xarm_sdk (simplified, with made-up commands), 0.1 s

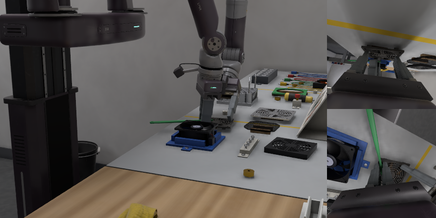R 367 72 854, -11 7 -99, -52 84 12, 11. L 384 134 854, -1 -71 -70, 100 -2 0, 71. Base. Camera 722 -1064 1163, -38 89 -23, 92 39 0
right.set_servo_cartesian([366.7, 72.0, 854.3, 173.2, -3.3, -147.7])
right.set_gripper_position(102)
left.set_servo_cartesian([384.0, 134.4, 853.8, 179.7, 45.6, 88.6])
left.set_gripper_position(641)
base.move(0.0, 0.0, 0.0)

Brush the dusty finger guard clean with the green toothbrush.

right.set_servo_cartesian([371.1, 76.2, 852.7, 173.2, -3.6, -147.7])
right.set_gripper_position(0)
left.set_servo_cartesian([383.7, 133.6, 846.2, 179.3, 44.7, 88.4])
left.set_gripper_position(642)
base.move(0.2, -0.2, 0.0)
